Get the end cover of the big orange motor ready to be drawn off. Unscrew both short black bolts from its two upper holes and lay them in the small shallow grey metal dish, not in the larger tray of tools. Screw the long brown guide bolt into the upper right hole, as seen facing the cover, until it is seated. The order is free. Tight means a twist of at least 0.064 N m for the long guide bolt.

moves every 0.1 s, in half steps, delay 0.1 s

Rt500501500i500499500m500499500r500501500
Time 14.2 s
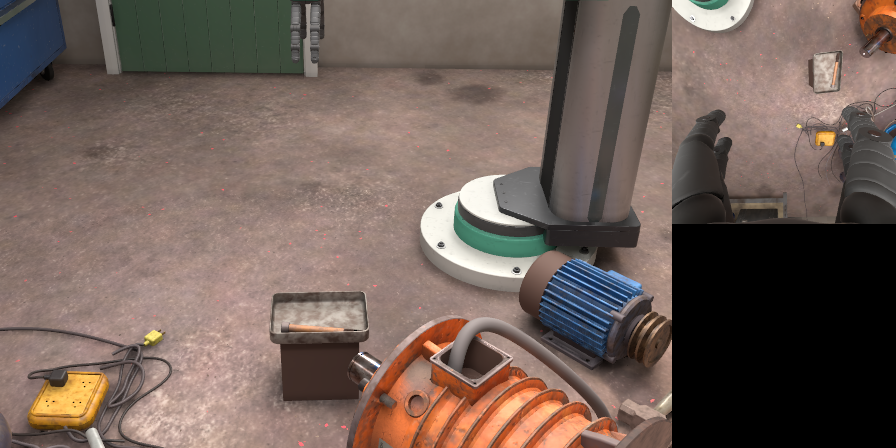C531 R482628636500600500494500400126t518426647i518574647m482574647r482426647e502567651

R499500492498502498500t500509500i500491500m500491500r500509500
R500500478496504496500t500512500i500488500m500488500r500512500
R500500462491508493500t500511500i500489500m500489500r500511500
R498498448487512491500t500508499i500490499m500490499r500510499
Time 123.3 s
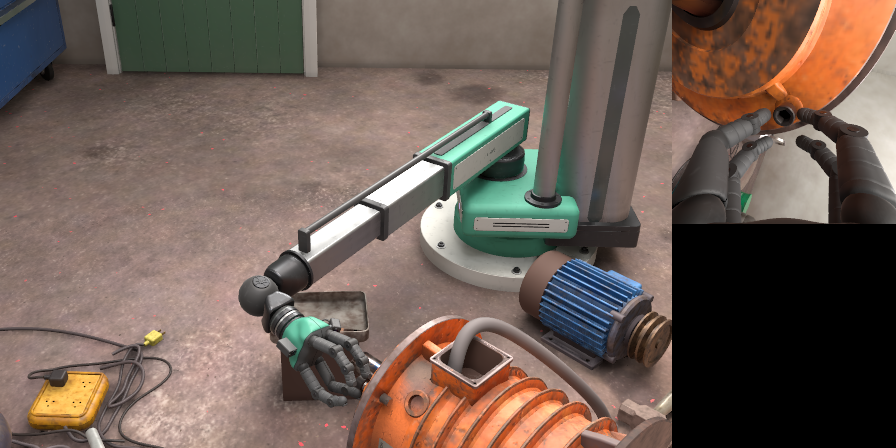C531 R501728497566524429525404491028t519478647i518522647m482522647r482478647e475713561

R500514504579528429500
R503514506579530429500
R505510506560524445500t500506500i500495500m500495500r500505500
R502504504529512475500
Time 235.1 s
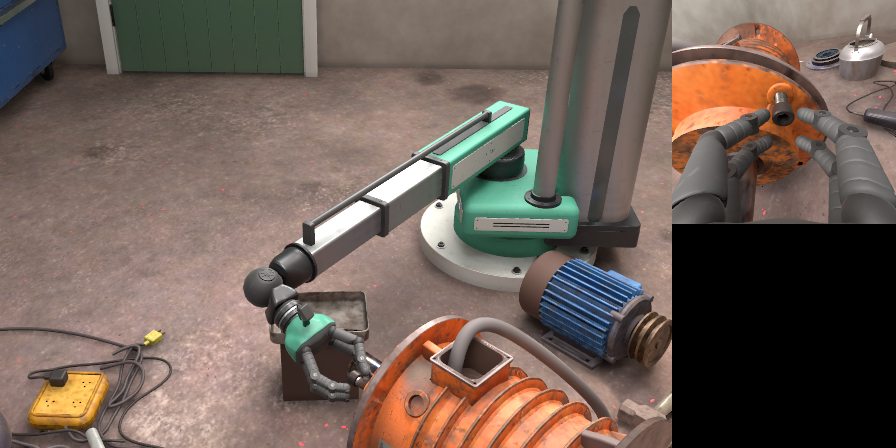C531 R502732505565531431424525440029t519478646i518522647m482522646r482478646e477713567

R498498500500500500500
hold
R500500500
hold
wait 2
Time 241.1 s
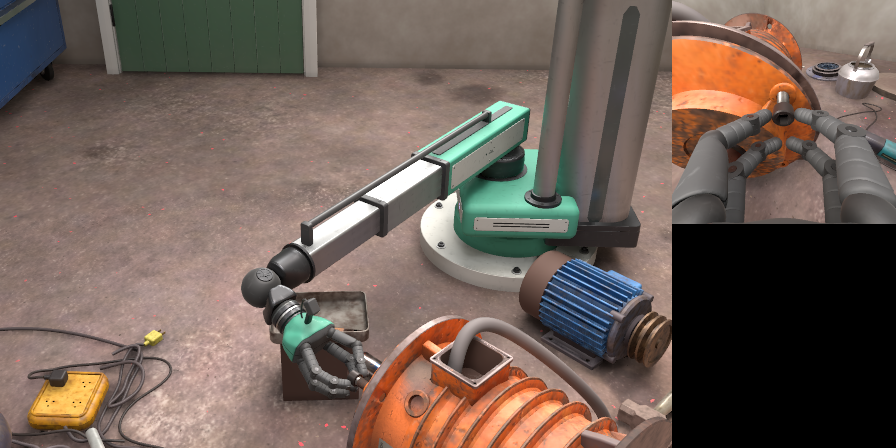C531 R501732505565531430425510435024t518480646i518519646m482509644r482490643e477713567

Rt500500501r500500503
R500500500t500501499i500499500r500499500
Rt500510496i500485495m500488494r500512494
Rt500520492i500473488m500475486r500524487
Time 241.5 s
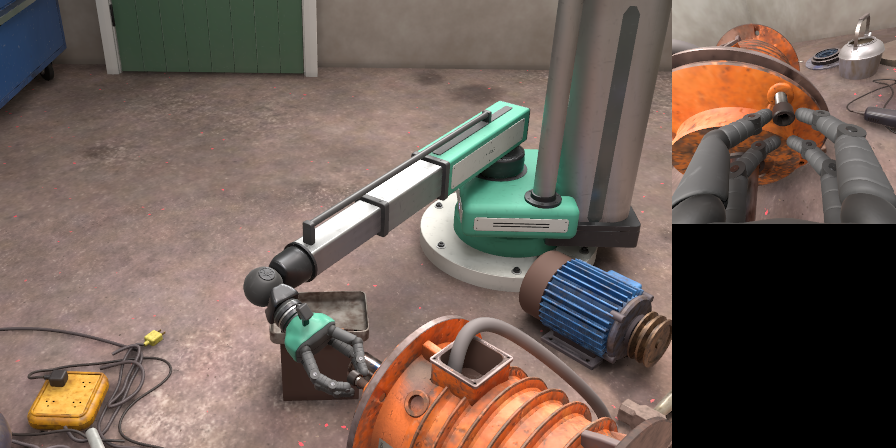C531 R501732505565531430424526441023t518481646i518520646m482510647r482488646e477713568

Rt500525488i500467482m500469480r500530481
Ri500469483m500474483r500526484
R496500496484492518500t500524488i500468483m500474483r500526484
R489500493457480545500t500523489
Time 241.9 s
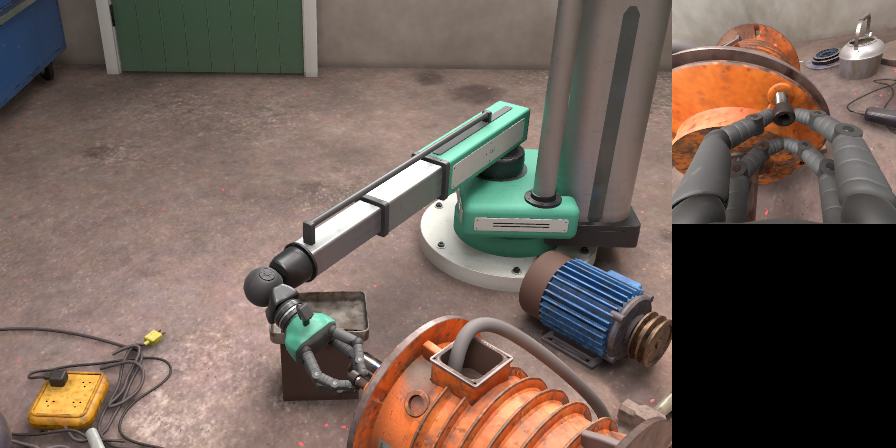C531 R501732505565531431424523439016t518484646i518516645m482504643r482494643e477713568

R487498489439472563500
R489496489433468570500
R491494489429468570500
R493492489429468570500t499525488i500470485
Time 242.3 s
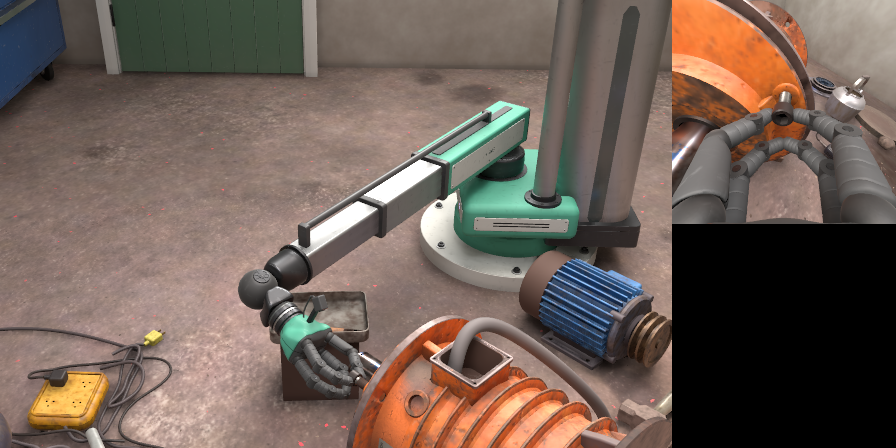C531 R499732503565531430443459429016t519483646i518515644m482504643r482494643e475713566

R495490491429468568500
R497488492429470568500i500472486
R501488494427470569500
R504488496425472571500
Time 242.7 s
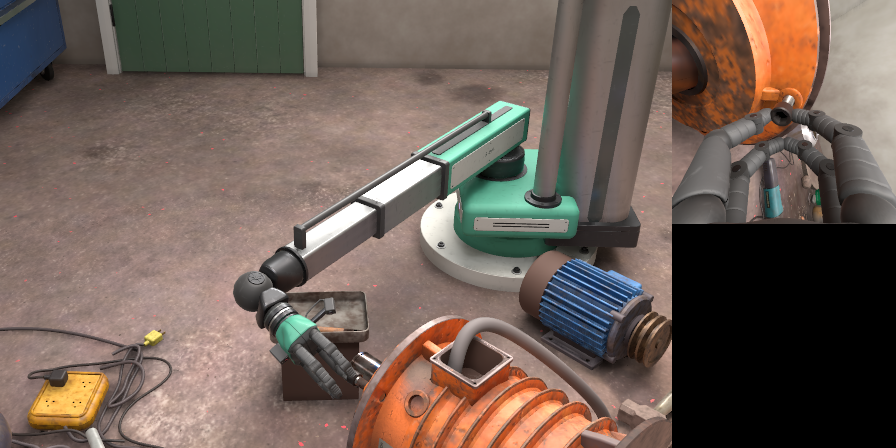C531 R497729501565526429491409459016t519482647i518514644m482504643r482494643e473713564

R504488498427474571500
R506490499427476571500t500526487i501473488
R506490501425476571500
R509492505425478571500
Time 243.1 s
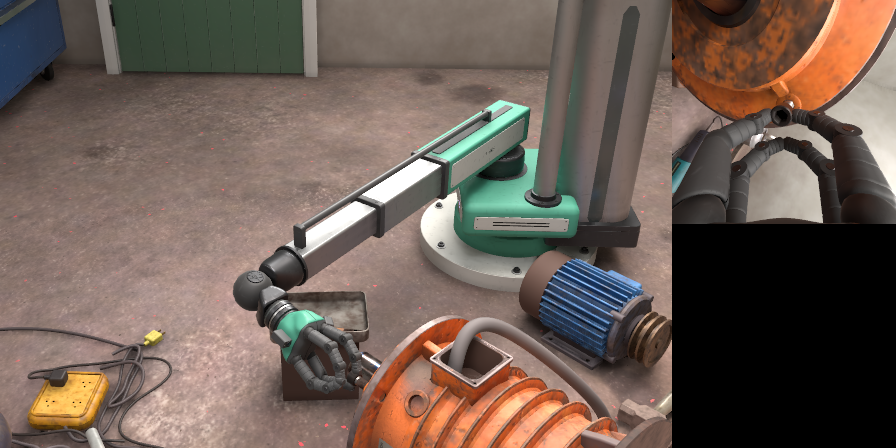C531 R498725500567521429544412515016t519482647i518514644m482504643r482494643e473713564

R511494507427480571500
R511496507427480571500t499525487i501471486
R511498507444486557500t500513495i500484494m500486493r500514493
R506500503473494527500t500499500i500499499m500499500r500501500
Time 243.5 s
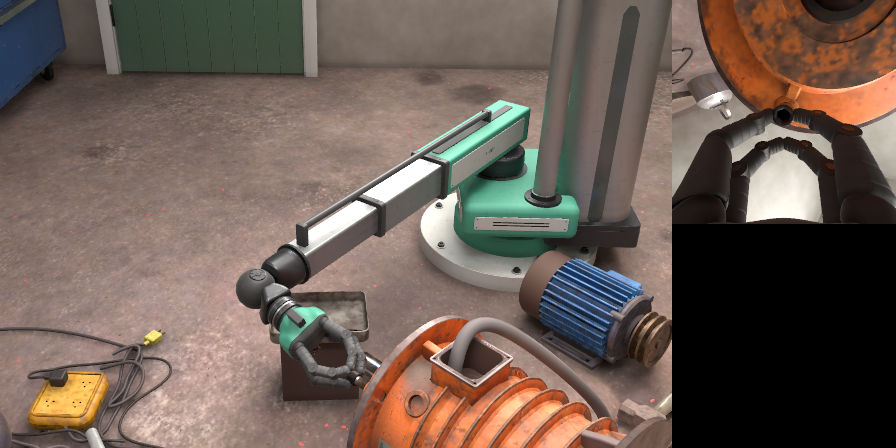C531 R500723502568518429572464559016t519484646i518516645m482504643r482494643e474713565

R502502500493498507500t500497500i500500499m500501500r500499500
Rt500497501i500501500m500502500r500498500
Rt500496500i500502499m500503499r500497499
Rt500495500i500504500m500510500r500491500
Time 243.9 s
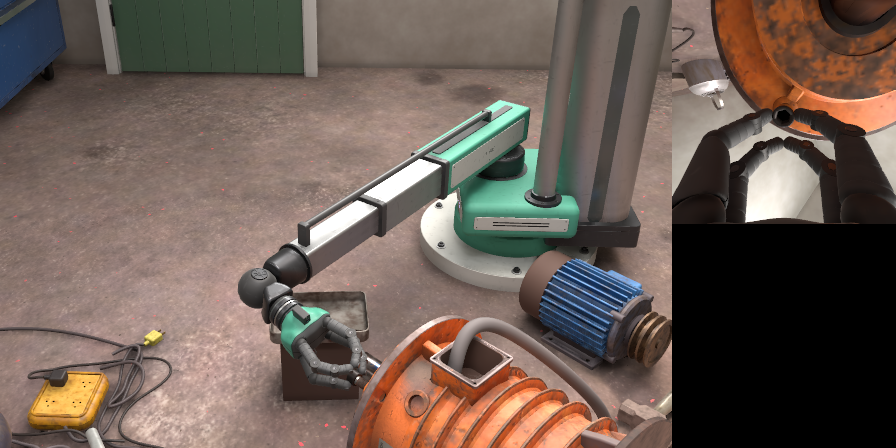C531 R501723502568518428573474563022t519481646i518518645m482507644r482492644e475713566

Rt500498500i500506501m500513502r500489502
Ri500506501m500512502r500490503
R498502498516504484500i500502501m500508502r500493502
R493504495545512455500i500499500r500496501
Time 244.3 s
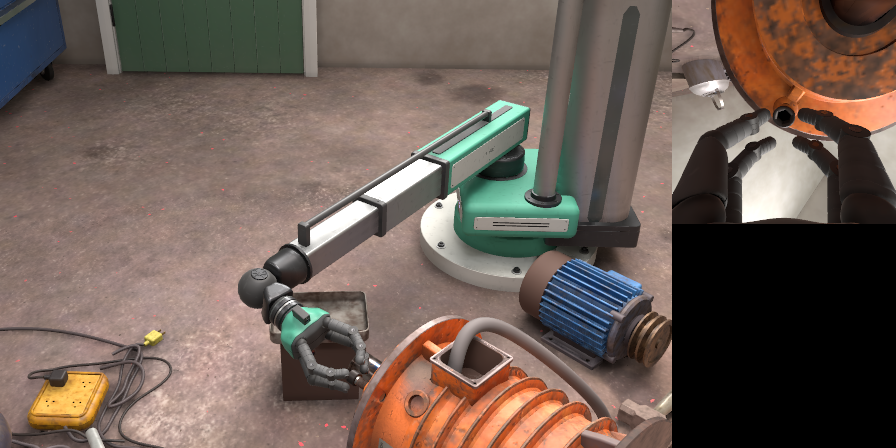C531 R501724502567518428573471562030t519478647i518524646m482519645r482481645e475713566

R491508491565518436500i500498501r500497501
R489510491571520432500
R491512495573522431500m500501500
R494514499575522431500
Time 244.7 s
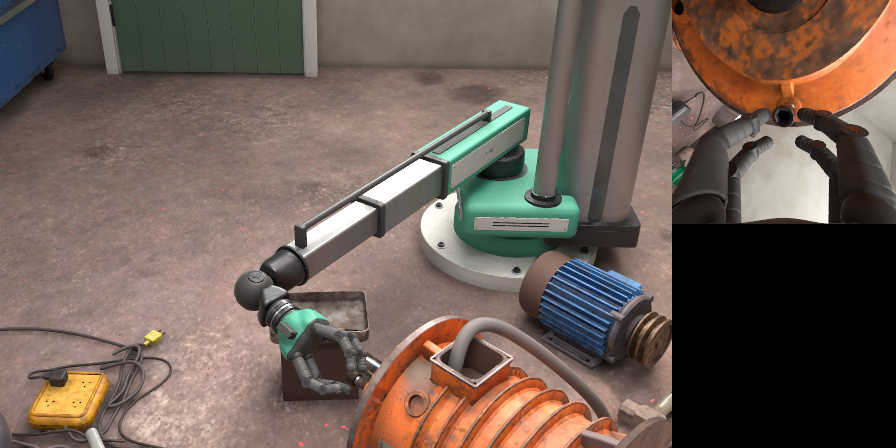C531 R499725500567521429552419525029t519478647i518523647m482521646r482478647e473713564

R496514500575524431500
R496516500573526431500
R498516504573526433500
R501514508573526433500
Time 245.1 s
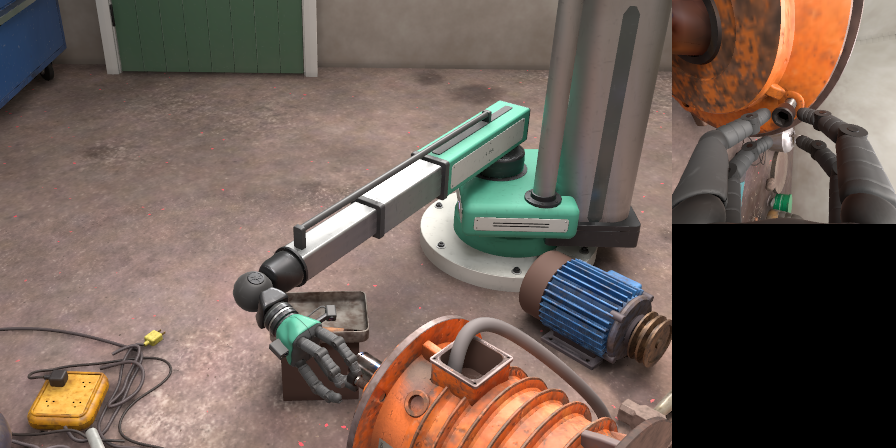C531 R498729501566526429503405468028t519478647i518522647m482522646r482478647e473713564

R503510510573528433500
R505510509573530433500
R507510511571532432500
R509508511569532432500
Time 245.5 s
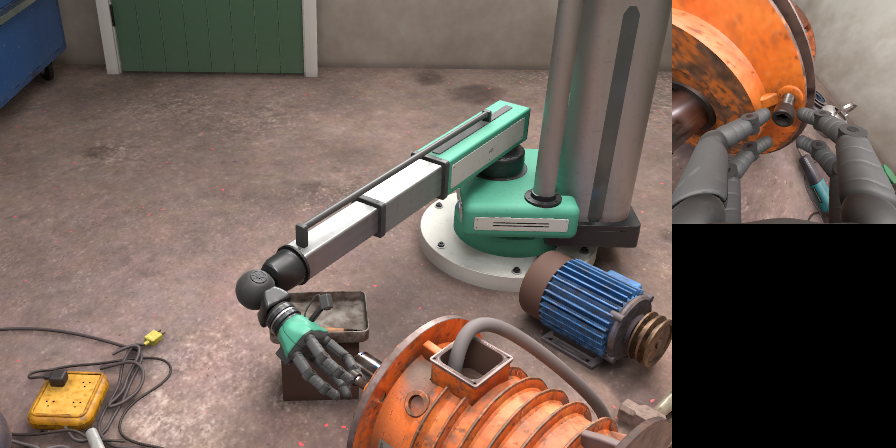C531 R498732503565531430451447431028t519478647i518522647m482522646r482478647e474713565

R511504511569532430500
R511502511568532428500
R509500509550526444500
R505500506523512473500
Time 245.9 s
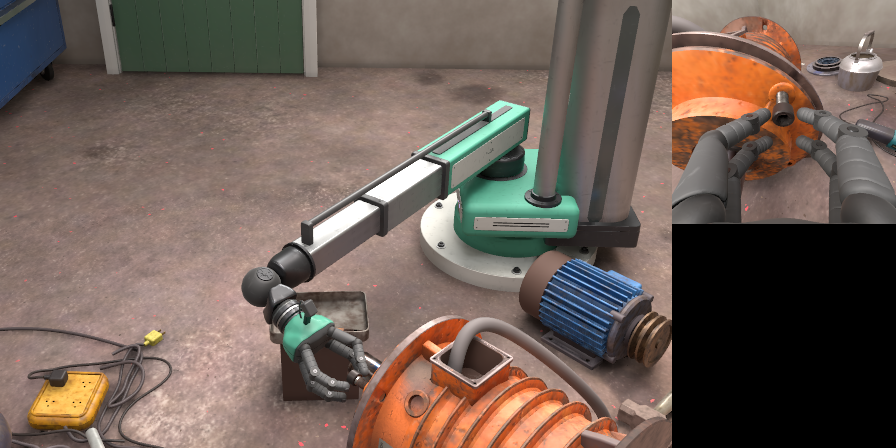C531 R501732505565532431424517437028t519478647i518522647m482522646r482478647e476713567

hold
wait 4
Rt499505500i500494500m500496501r500505500
hold
Rt500505500m500496500r500505500
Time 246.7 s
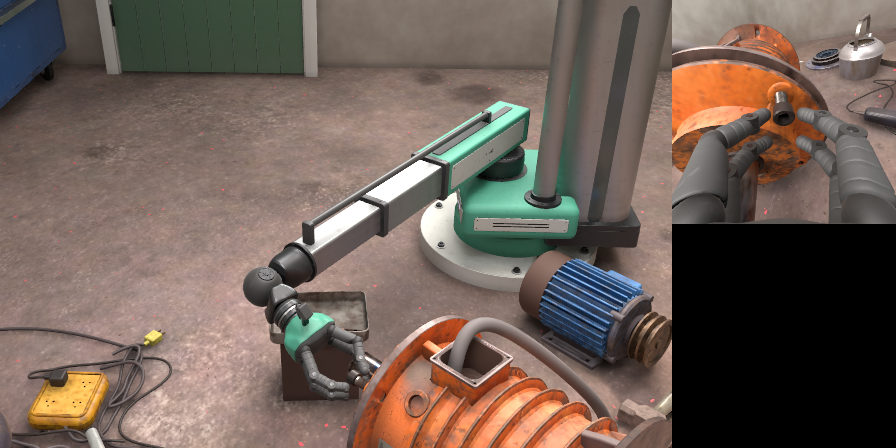C531 R501732506565531431424525440027t519479647i518522647m482521646r482478647e477713568

Rt500500499i500494500m500494500r500505500
Ri500499500m500494500r500505500
Rr500505500
Ri500500499m500495500r500505500
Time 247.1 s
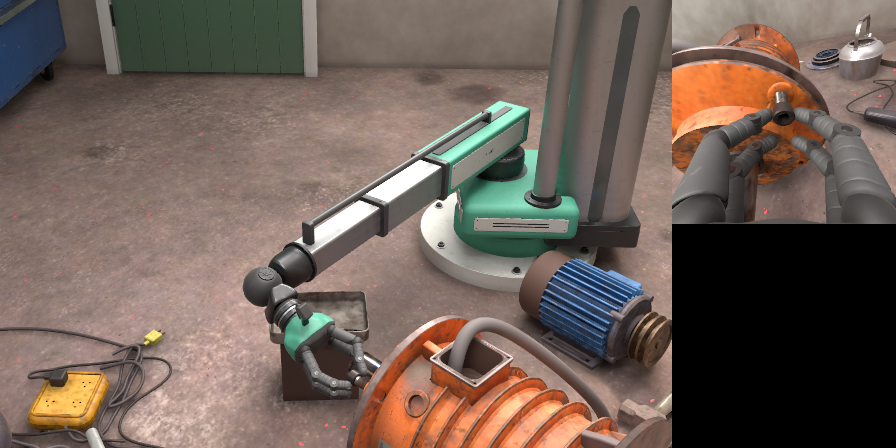C531 R501732506565531430424525440021t518481646i518517648m482515647r482485647e477713568

Rt500509498i500484494m500488495r500512495
Rt500518493i500471486m500476487r500523487
Rt500524489i500463479m500470480r500530481
R498500496486494518500i500464480m500475484r500525484
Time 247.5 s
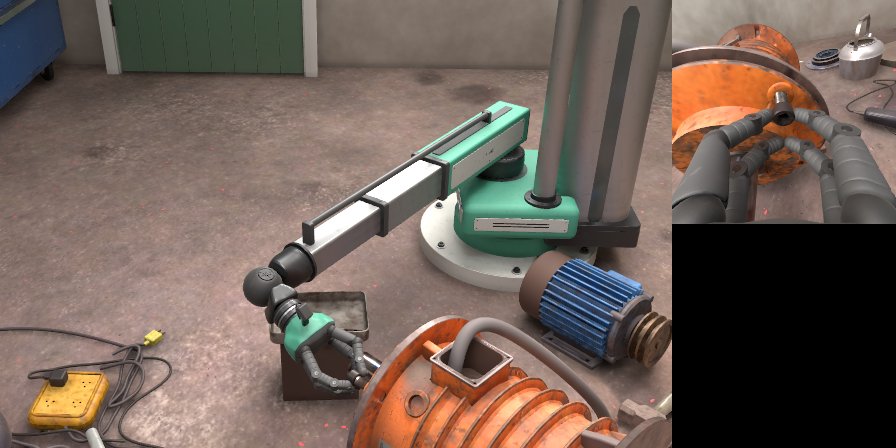C531 R501732506565531430424525440018t518482646i518516647m482506644r482494644e477713568

R491500493459480545500t500524489i500464480m500475485
R489498489439470563500m500475485
R489496487431468570500
R493494489429468570500
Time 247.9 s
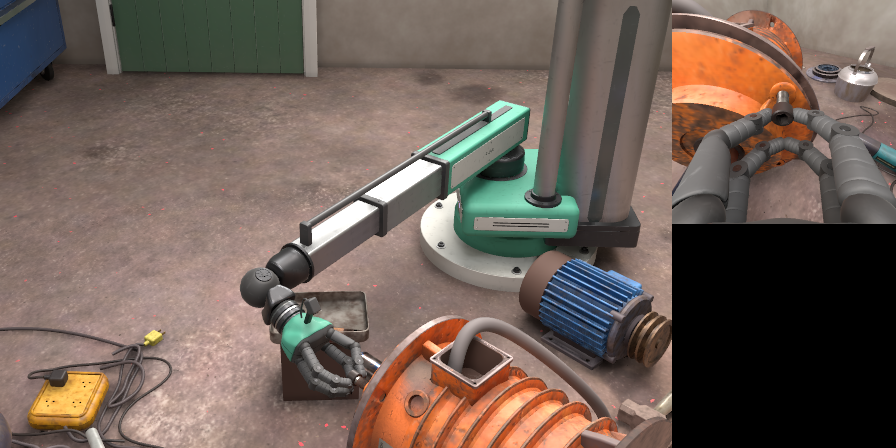C531 R499732504565532431431486429016t519482646i518514646m482505643r482495643e475713566

R495492491429468570500t499526487i500467482
R497490490427468569500
R499490492427468569500
R501490494427470569500
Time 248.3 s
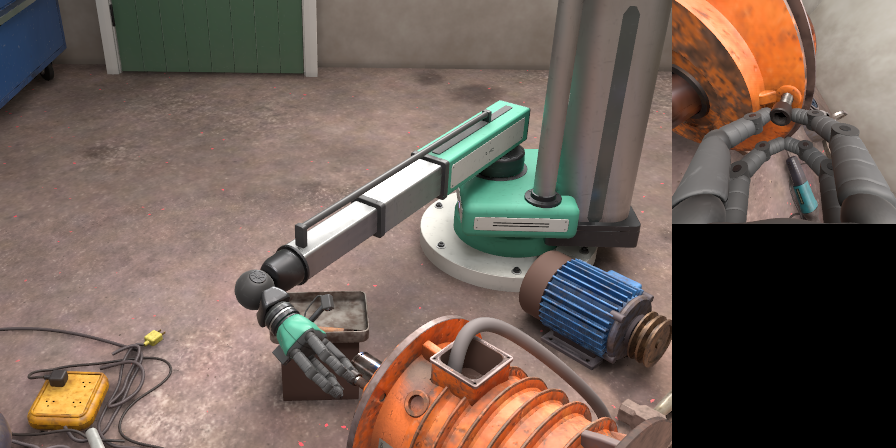C531 R497730501565528429471423443016t519481647i518513645m482505643r482495643e473713564

R504490496427472569500i501469484
R506490497425474571500
R506490499425476571500
R508492501427476571500
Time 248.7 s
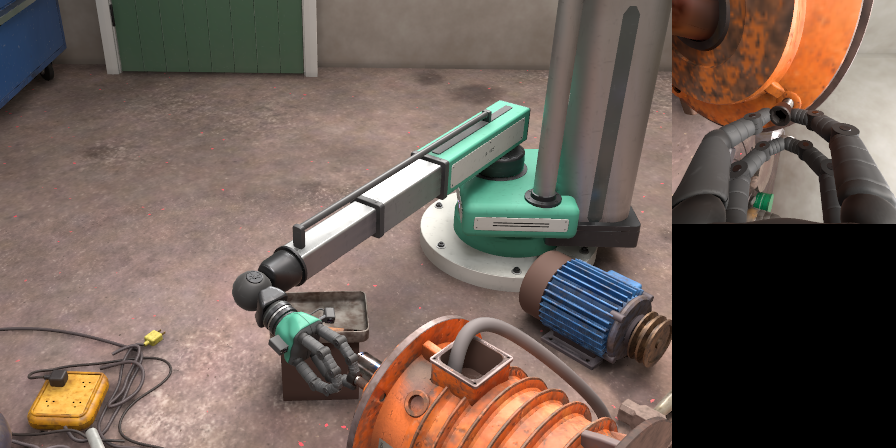C531 R498726501566522428526404494016t519481647i518513645m482505643r482495643e473713564

R508494503425478571500
R509494505426480573500
R511496507428482572500
R511498505444488557500t500513494i501482493m500487493r500513493
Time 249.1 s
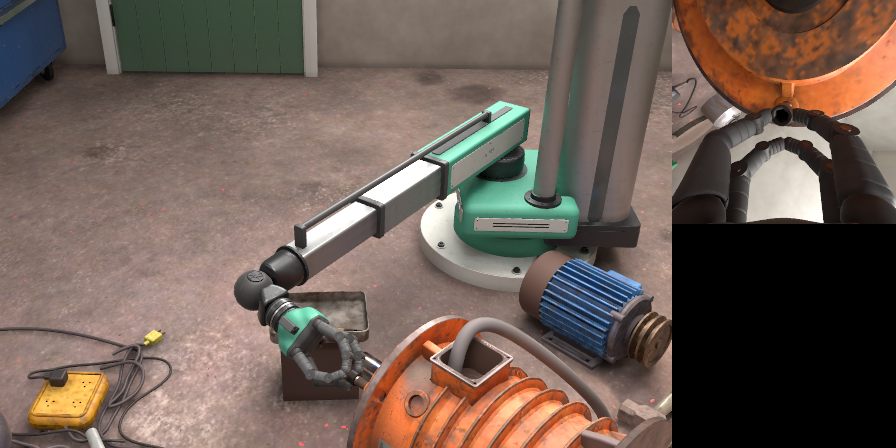C531 R499724502568518429565441548016t519483646i518514646m482505643r482495643e473713565

R504500502473494527500t500499500i500499500m500499500r500501500
R502502498t500497500i500500499m500501500r500499500
Rt500496500i500501499m500502500r500498500
Rt500496500i500502499m500503499r500497499
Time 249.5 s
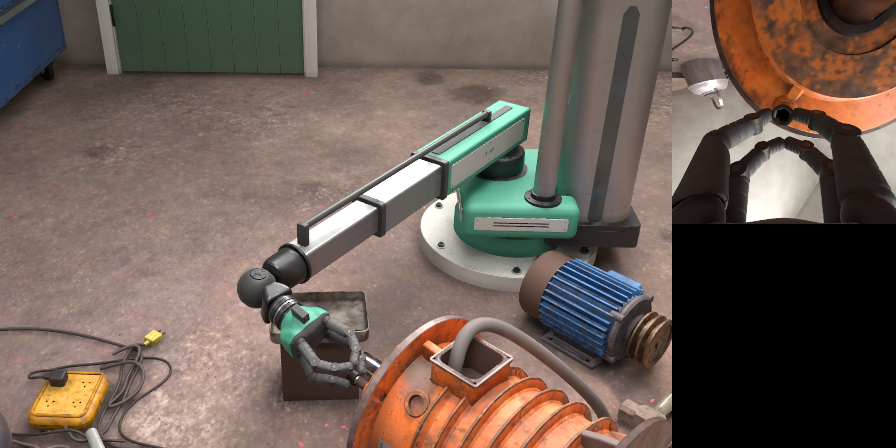C531 R500723503568517429573473563020t519481646i518517646m482506644r482493644e474713566

Rt500496501i500503500m500510501r500491501
Rt500499500i500504500m500512502r500489502
Ri500504501m500511503r500489503
R498502498516504484500t499501500i500502501m500507502r500492502
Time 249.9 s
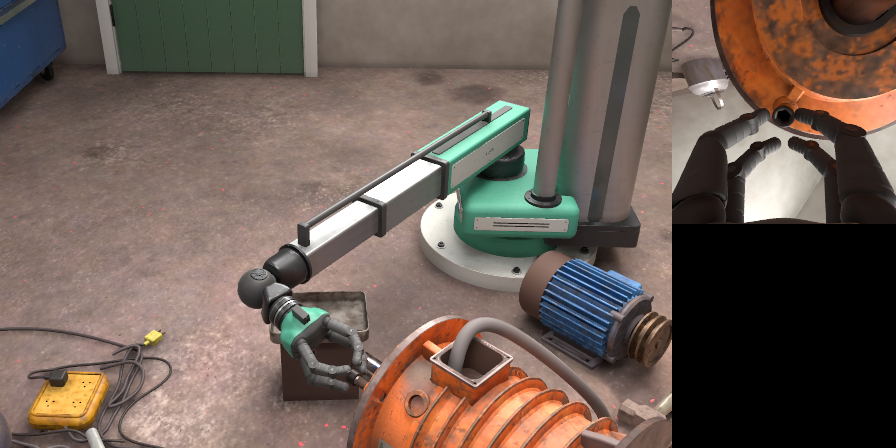C531 R501723502568517428573473563027t519477646i518520646m482514644r482486644e475713566

R493504495545512457500m500504501
R489508491565518436500r500497501
R489510491573520431500
R491512495573520431500m500501500
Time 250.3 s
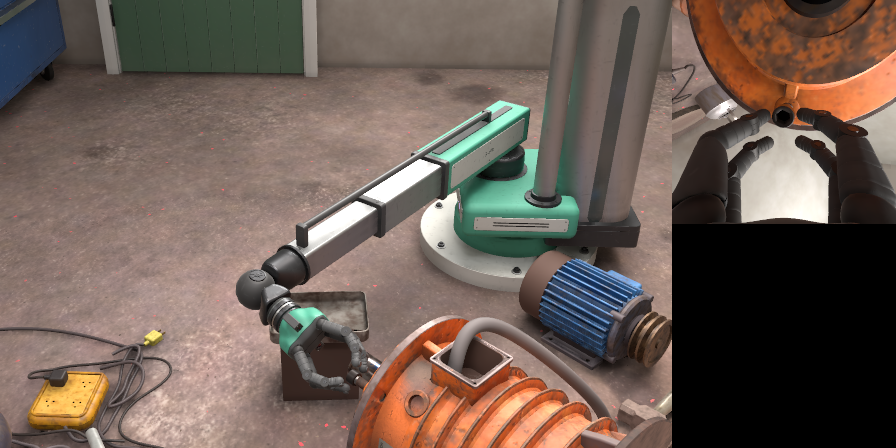C531 R499724501567519428564437544028t518478646i518522647m482521646r482479646e474713565

R494514499573522431500
R494514501575524431500
R496516502575526431500
R498516504573526433500
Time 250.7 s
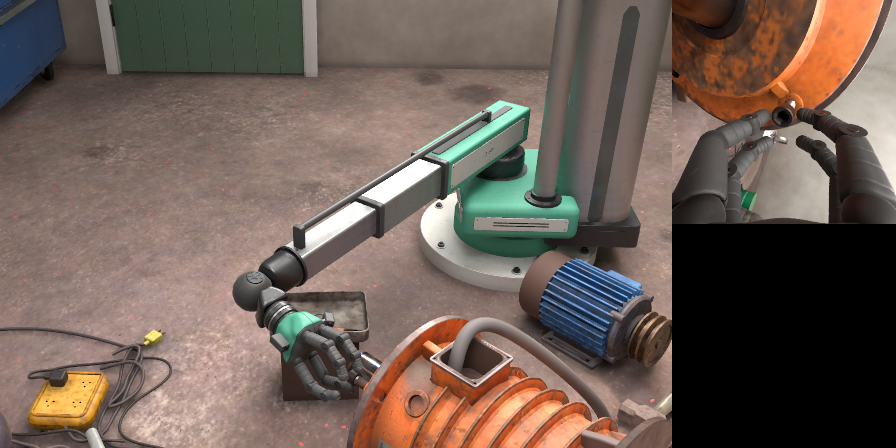C531 R498727501566524429523403489028t518478646i518522647m482522646r482478647e472713564

R503514506571526434500
R503514508573528431500
R505512509573530431500
R507510511571532432500
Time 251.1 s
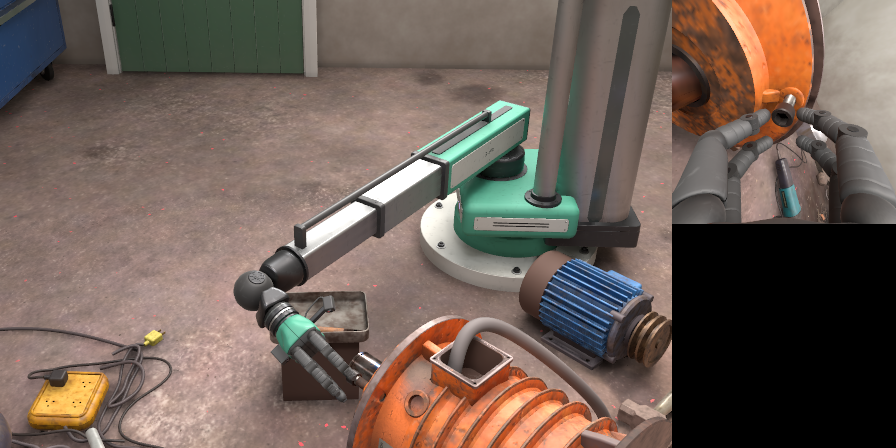C531 R498731502565529430469426440028t518478646i518522647m482522646r482478647e473713564

R510506513569532432500
R511504513569532430500
R511502511568532428500
R509500509552524446500t500504500i500495500m500496500r500505500
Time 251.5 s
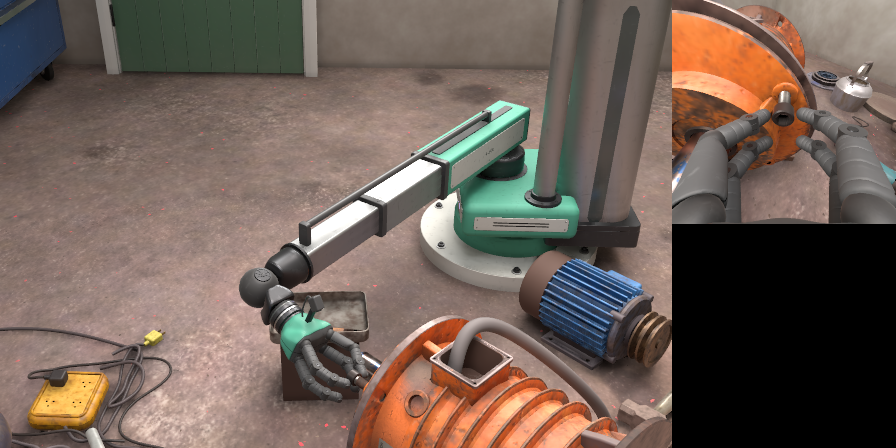C531 R500732505565532431429491430028t518478646i518522647m482522646r482478647e476713567

R504500504523512473500
Rt500505500i500495500m500496500r500505500
R500500500t501500500i500495500m500496500r500505500
Rt500499500i500494500m500496500r500505500
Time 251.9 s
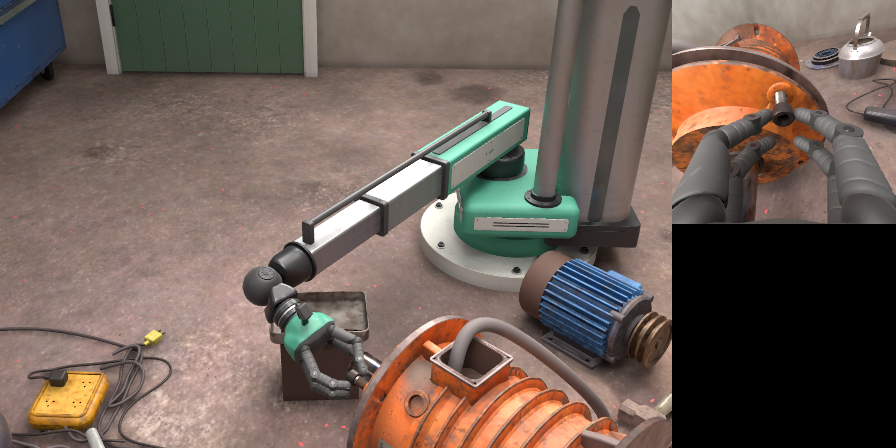C531 R501732506565531431424525441021t518481647i518518647m482519646r482482647e477713568

R500500500500500500500i500499500m500496500r500505500
Ri500500499m500496500r500505500
Rm500496500
Rt500501500i500497499m500499500r500501500
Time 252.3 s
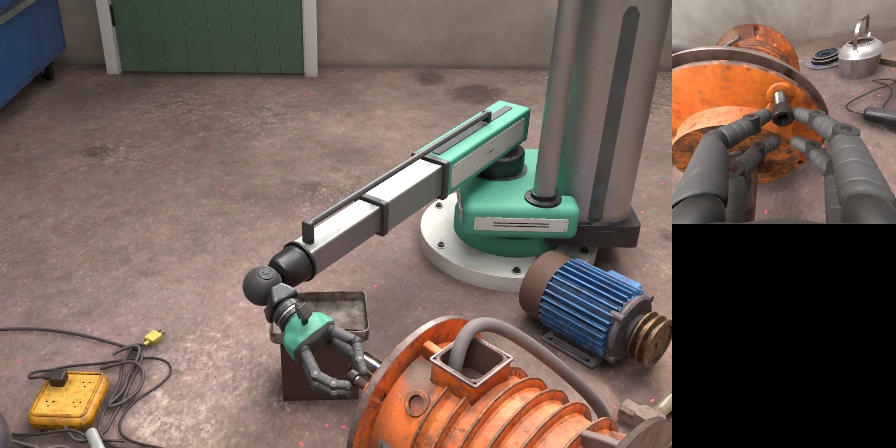C531 R501732506565531430424525441022t518479647i518517647m482514646r482488647e477713568

Rt500510497i500483494m500488495r500513494
Rt500519492i500471487m500477488r500524487
R500500500
R498500498484492516500t500519491i500471485m500480488r500520488
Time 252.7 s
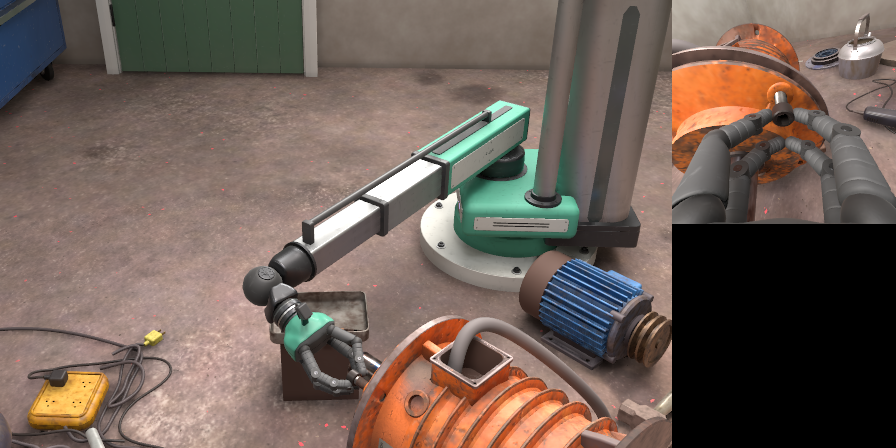C531 R501732506565531430424525441018t518482646i518516647m482507644r482496644e477713568

R491500493457480545500t500521490i500468482m500478486r500522486
R489500489439470565500t500523489i500465480m500475484r500525484
R489498489431468570500m500475485
R491494489429468570500
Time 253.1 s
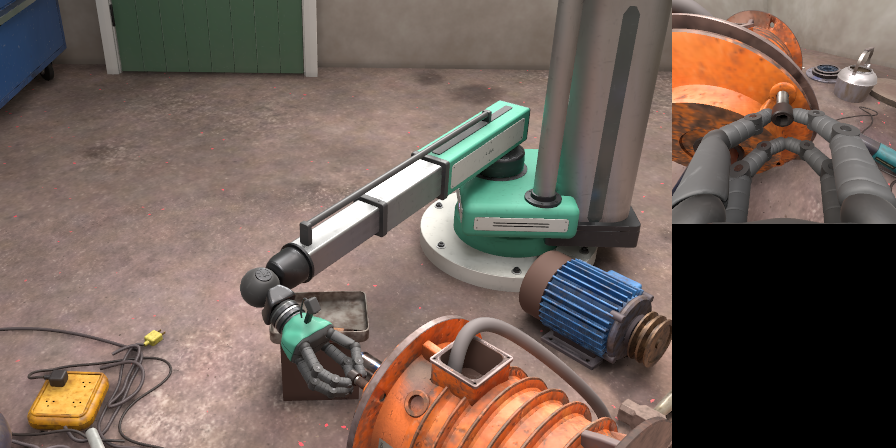C531 R499732504564532430431486429017t519482646i518515646m482506643r482496643e475713566

R493492491429468568500i500467482
R495490491429468568500
R497490492427468569500
R499490494427470571500
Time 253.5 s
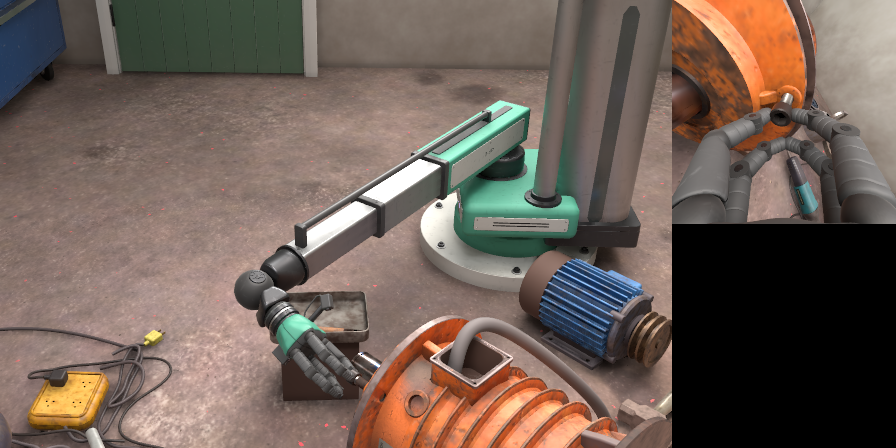C531 R497730502565528429471423443017t519481647i518514645m482506643r482496643e473713564

R502490496425472571500i501469484
R504490498425474571500
R504490500425476571500
R506492501427478571500t499525487i501469484
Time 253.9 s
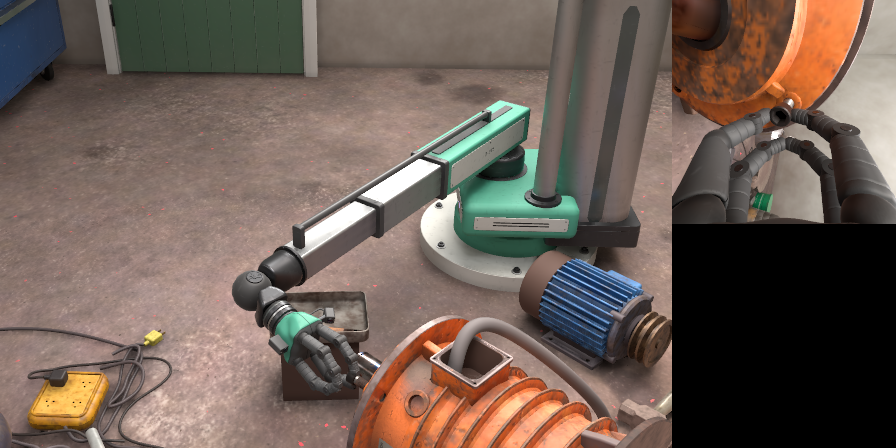C531 R498726501566522429526404494016t519481647i518513645m482506643r482496643e472713564

R508492503427478571500
R509494505428480572500
R509496507428482572500
R509498505444486557500t500512495i501482493m500487493r500513493
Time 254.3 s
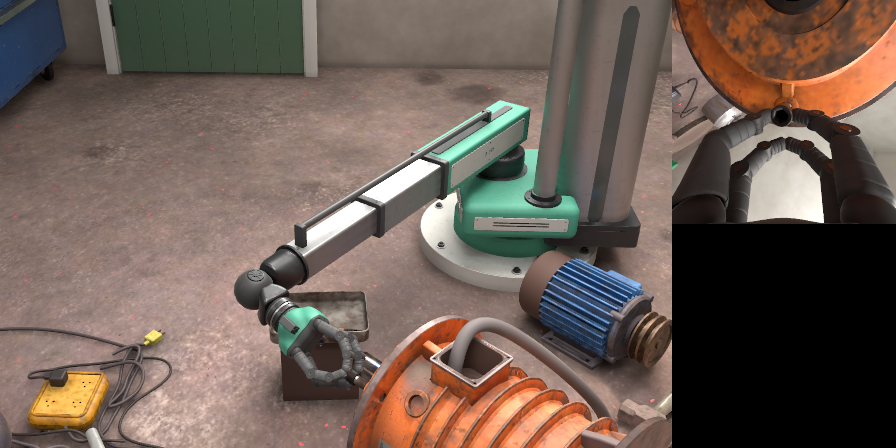C531 R499724502568518428566441547016t519482646i518514645m482506643r482496643e474713565

R504500502473494527500t500499500i500499499m500499500r500501500
Rt500497500i500500499m500501500r500499500
R500502498498500502500t500496500i500501499m500502500r500497500
Rt500496501i500502500m500503500r500497500
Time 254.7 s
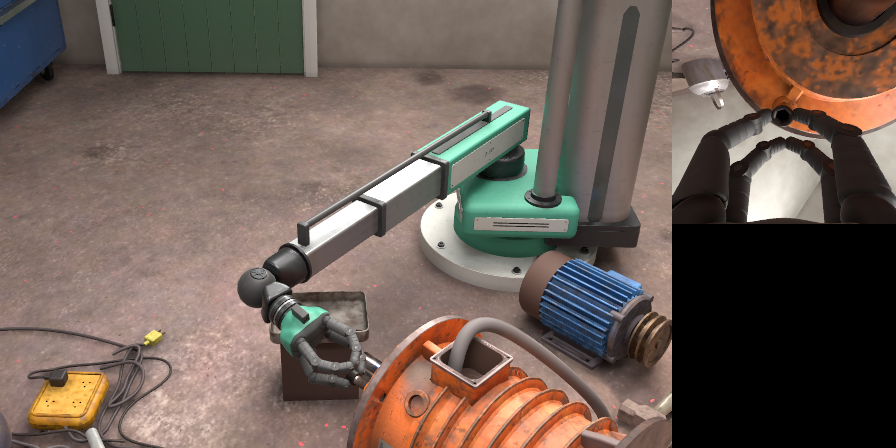C531 R500723503568517428573473563020t519481646i518517646m482508644r482495644e475713566

Ri500502500m500503500r500497500
R500500498t500500501
Rt500502500
R500500500
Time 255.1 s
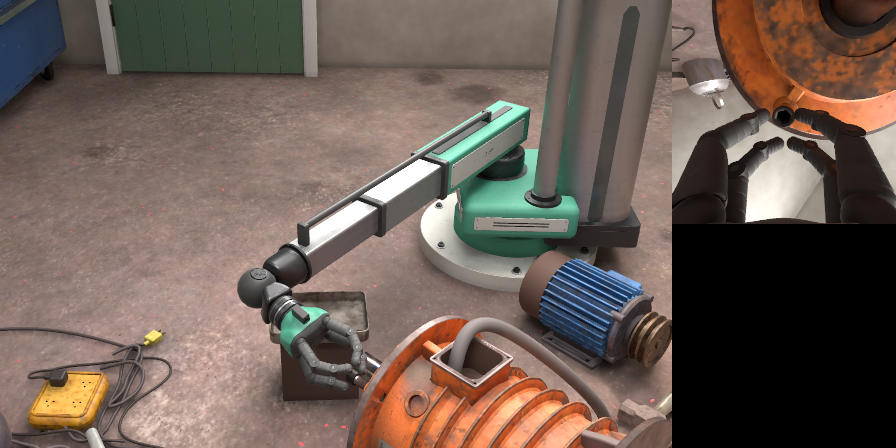C531 R500723502567517428573474563026t519477647i518520646m482511644r482492644e475713566

hold
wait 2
R498502498516504484500
R493504493545512455500
R489508491565518436500m500504501r500496501
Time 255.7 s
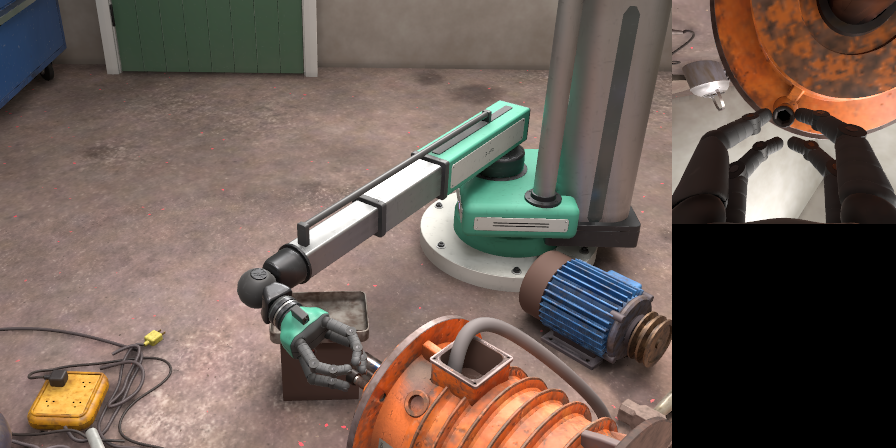C531 R500724502567518428573467560024t519479646i518520646m482511644r482491644e474713566

R489510493573520431500
R491512495575520429500m500504500r500496500
R494514497575522431500m500502500r500498500
R494514499573524433500
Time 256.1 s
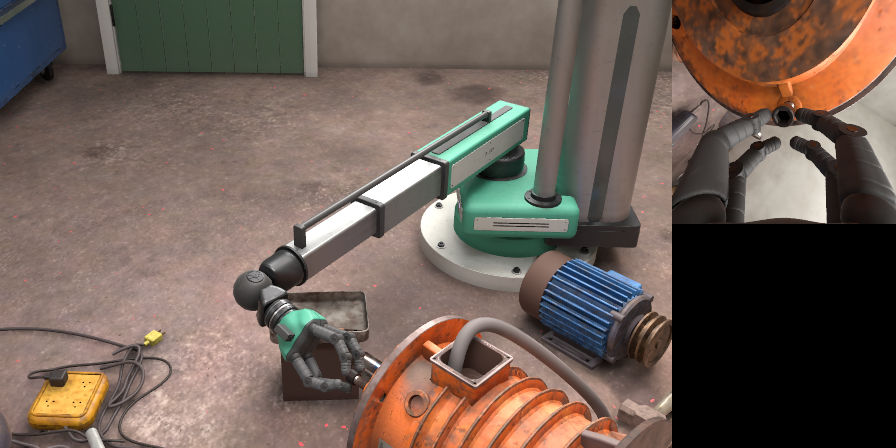C531 R498726501567521429547414518025t519479646i518520646m482515645r482488645e473713564

R496514502573526433500
R498516504573526433500
R503514506573528431500
R505514509573528431500
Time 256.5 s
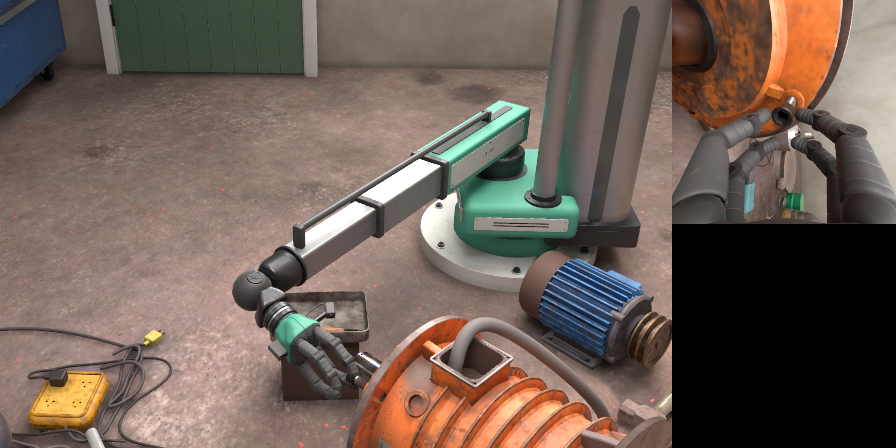C531 R497729501566527429496408462025t519479646i518520646m482515644r482487644e473713564

R505512511573530431500
R505510511571530432500
R509506511569532432500
R511504511569532430500t500499500m500502501r500495501
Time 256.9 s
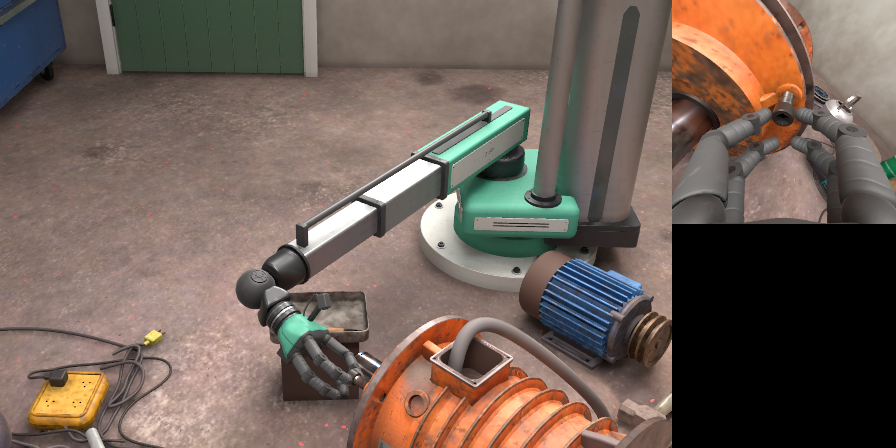C531 R498732503565531430445456429025t519479646i518520646m482515644r482487644e474713566

R511502513568532428500i500501500m500504501r500493501
R509500509552524446500m500505502r500493502
R504500504523512475500i500502500m500505501r500495501
R500500500505504493500i500502501r500497501
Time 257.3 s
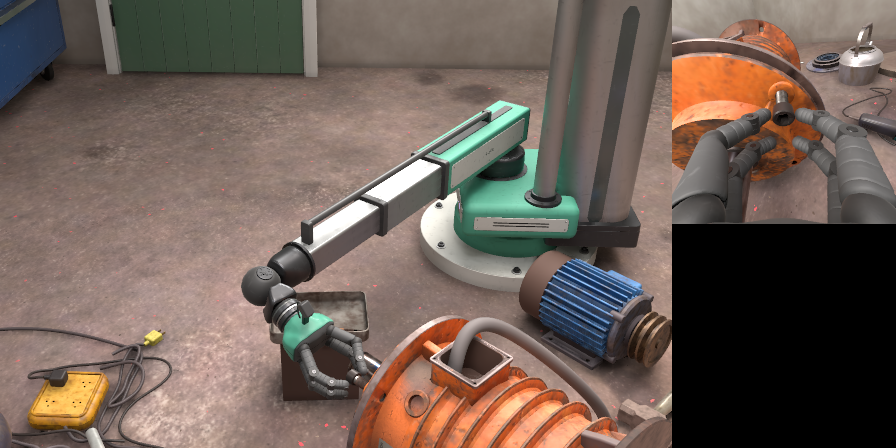C531 R501732506565532431424522439026t519479646i518520646m482518645r482482645e476713568

R500500500t500499500r500498501
hold
Rr500499500
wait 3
Rt500505500i500495500m500496501r500505500
hold
Ri500495500
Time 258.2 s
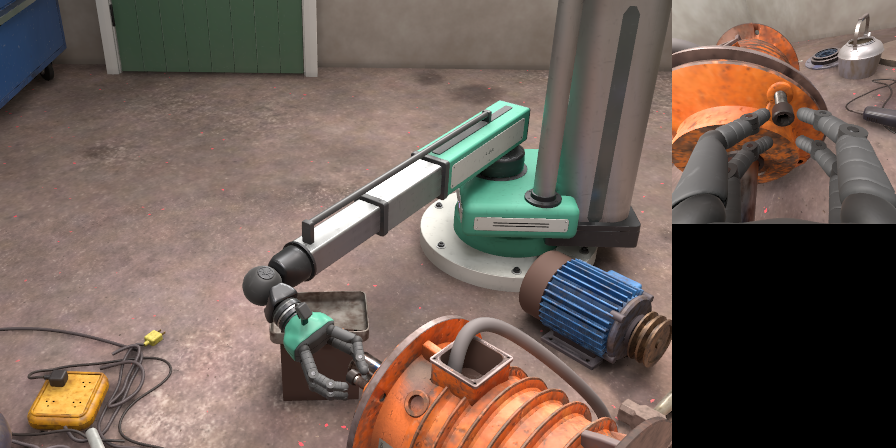C531 R501732506565532430424525441028t519478646i518522647m482521646r482479646e477713568

Rt499500500i500494500m500494500r500505500
Rt500499500i500494500m500494500r500505500
Ri500499500m500494500
Rm500495499r500505500
